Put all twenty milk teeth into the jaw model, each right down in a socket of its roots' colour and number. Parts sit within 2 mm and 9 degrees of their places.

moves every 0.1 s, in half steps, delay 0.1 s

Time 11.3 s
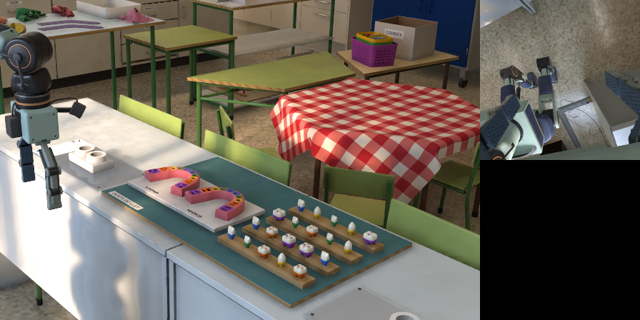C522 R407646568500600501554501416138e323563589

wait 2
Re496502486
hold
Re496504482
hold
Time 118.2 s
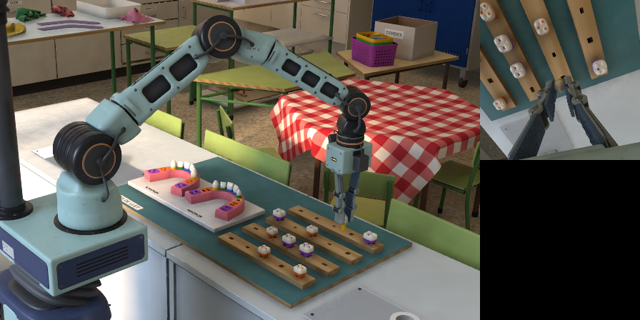C522 R567687642500600500584500554017e490581627

R423490570499532502500
R419500572500532500500
R419500572500530500500e439482539
R422500571500530500500e442488539
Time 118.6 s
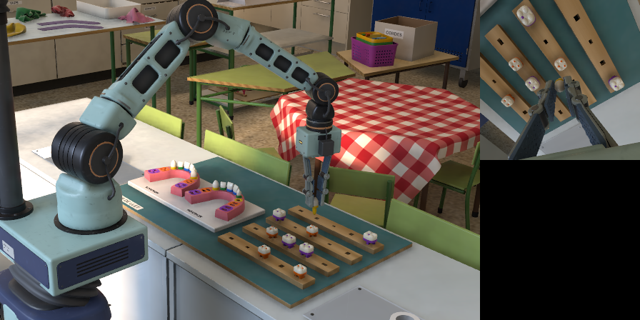C522 R552684655500600500593500536017e477574634

R421502573500532503500e443490534
R420500570500532503500e444492530
R420500570500530500500
R421500573500530500500
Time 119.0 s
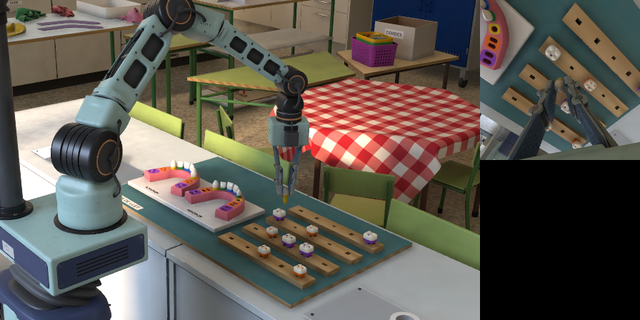C522 R533684673500600500599500510017e464571642

R420500574500532500500
R422500571500532500500
R423500567502530501500e445506526
R435504558502522501500
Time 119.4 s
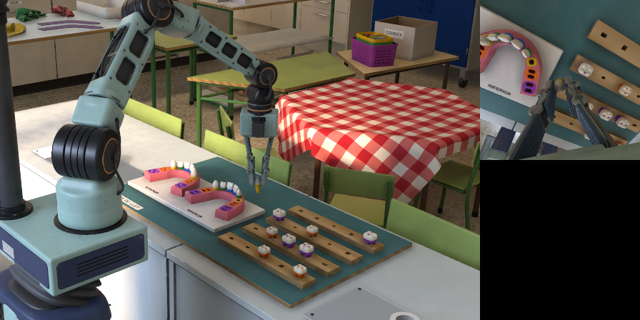C522 R518684687500600499599500489017e452571648

R448506548500516500500
R465510531
R482512517502504501500
R494508505
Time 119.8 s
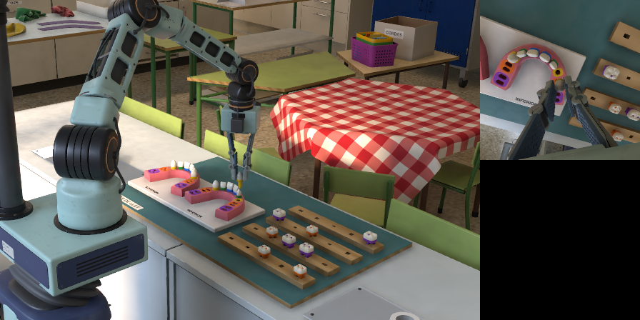C522 R505686697500600499597500477017e444573652

R499502502
hold
hold
R500516500
R500530500
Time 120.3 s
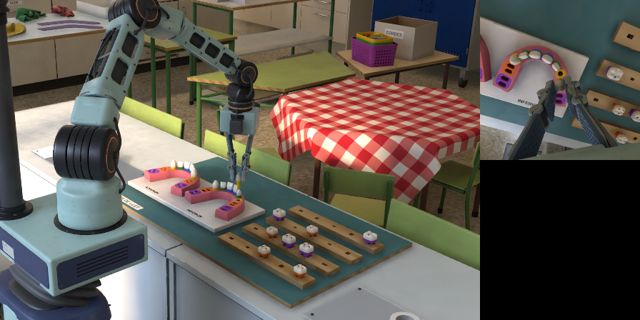C522 R505686698499600500597501476017e444573652

R501536498
R501534498
R500530500
R499526502
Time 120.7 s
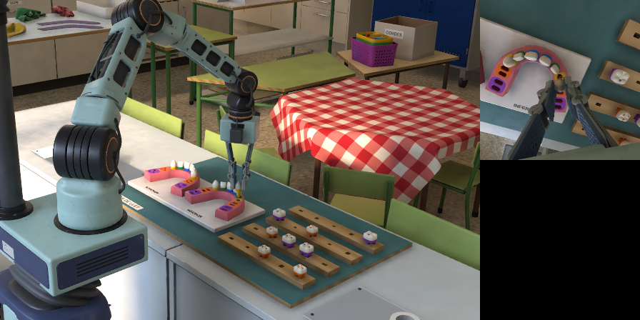C522 R505693698499600500597501476017e446576654

R500524500
R500522500
R500518500
R500512500
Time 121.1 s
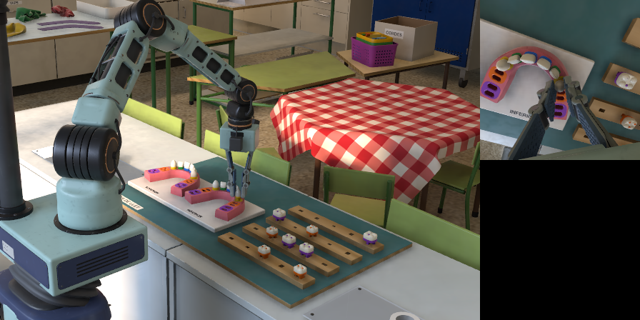C522 R505698698500600500597500476017e447579656

R500506500
hold
R500504500498498499500
hold
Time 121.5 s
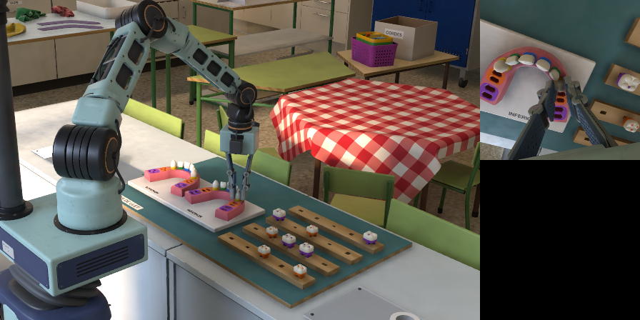C522 R505700698499600500597501476017e447580656

R500504500500500500500
R500504500500500500510
R500504500500500500509
hold
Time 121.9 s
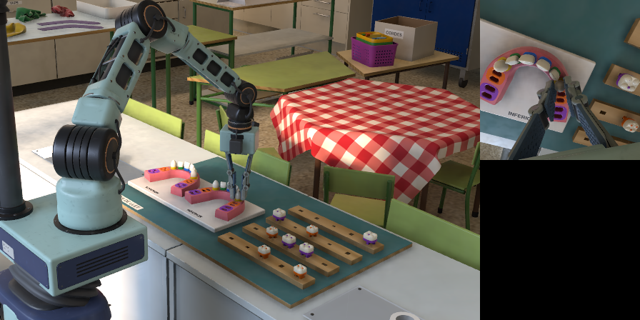C522 R505700698500600500597500477017e447580656

hold
hold
hold
R500482500
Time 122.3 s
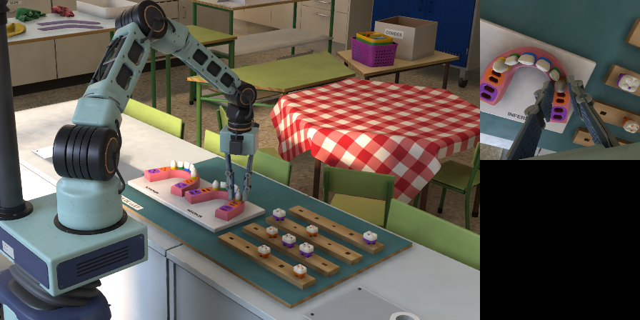C522 R505701698500600500597500476026e447580656

R501464496500498500512
R509456482500490500500e493474482
R519458466500482500500
R527472452500472500500
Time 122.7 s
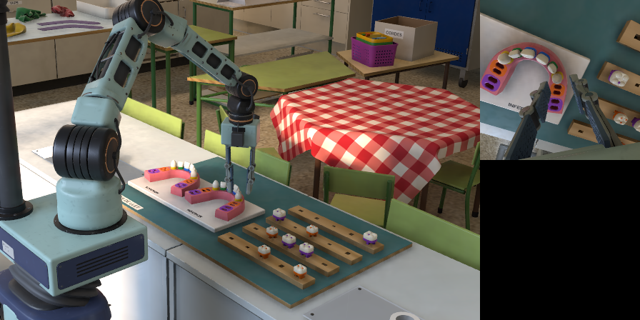C522 R506693695500600500598500482038e446576654

R530488445499464502500
R530500442499462502500
R531500440500462500500
R531500440500462500500
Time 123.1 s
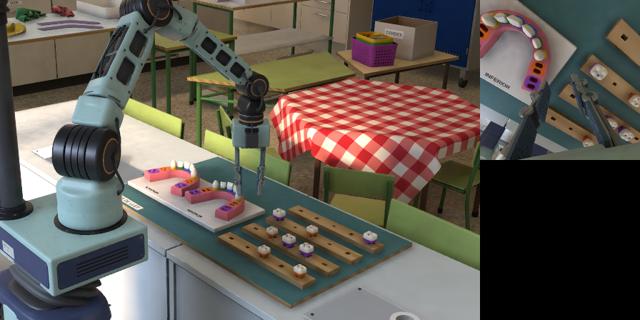C522 R512691685500600500600500504038e451570647

R530500442499462502500
R530500442497462500500e524488476
R531500440498462499500e522488474
R530504442500462500500e526490472
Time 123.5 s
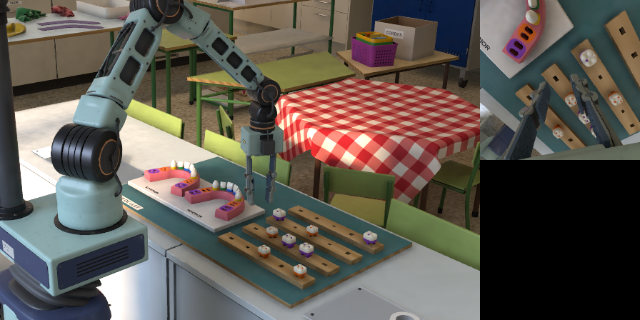C522 R519691671500600500593500536038e457567641

R531510443500462500500
R525522451500464500500
R519536462500468500500
R511536476499478502500
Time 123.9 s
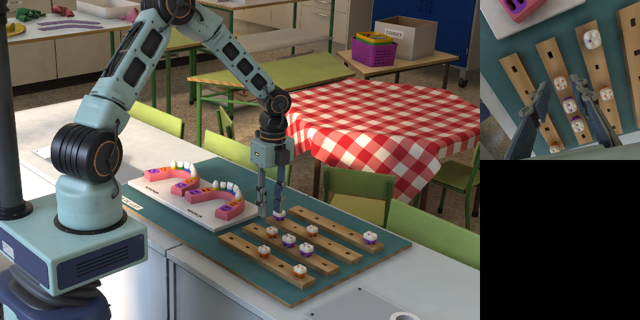C522 R525694659500600500580500560038e464565635

R505526491500490500500
R500514500
hold
hold
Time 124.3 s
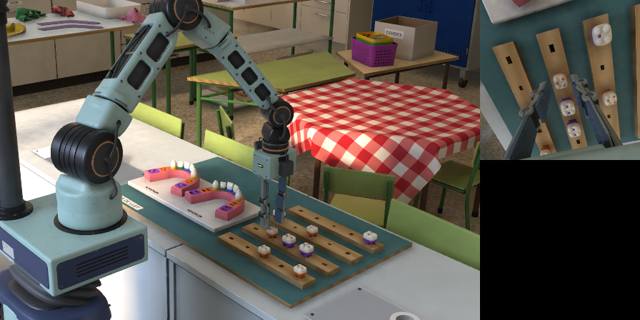C522 R526699657500600500575500566038e469568634

hold
R501508498
R503516500
R502522501
R500520500
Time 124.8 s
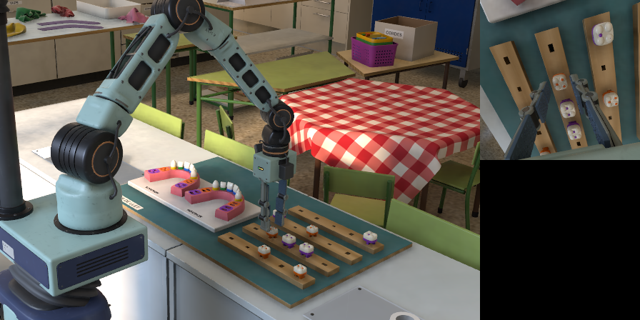C522 R527701657500600500575500566038e469569635

R500516500
R500510500500500500479
hold
R499502502
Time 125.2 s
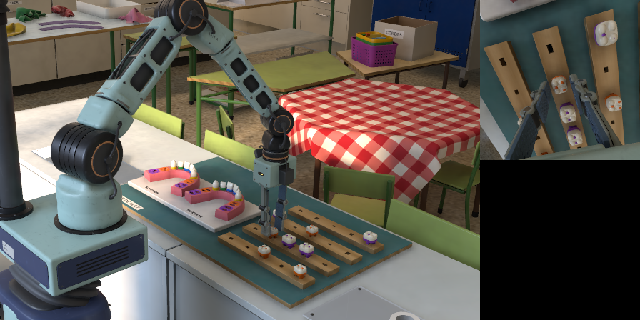C522 R527705657500600500575500566031e471571636

hold
hold
R500486500
R500468500
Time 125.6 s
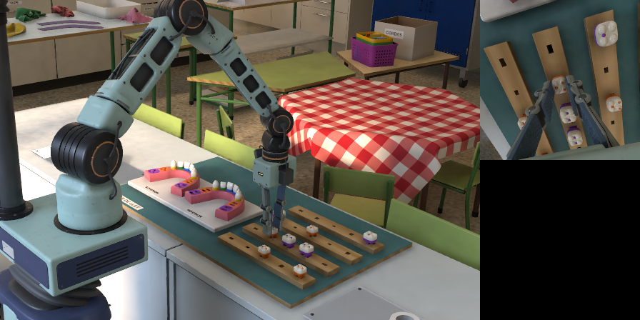C522 R527705657500600500575500566024e471571636

R496438505500494500504
R490418513500488500500e459462484
R474420533499478502500
R456440554499470502500
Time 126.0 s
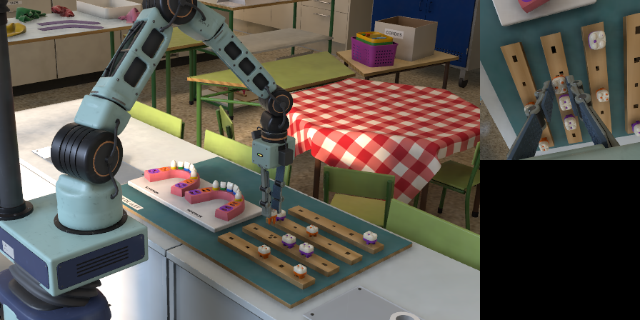C522 R525690659500600501571499570024e465564633

R443468570498468499500
R437488578500466500500
R433500583499466502500
R433502583500468500500
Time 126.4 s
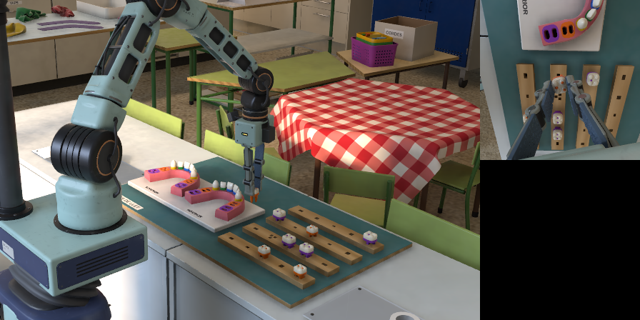C522 R514684672500600500554500584024e457561633

R435502581502468501500e472508526
R435500581502466501500
R435500581502466501500
R433500580502468501500
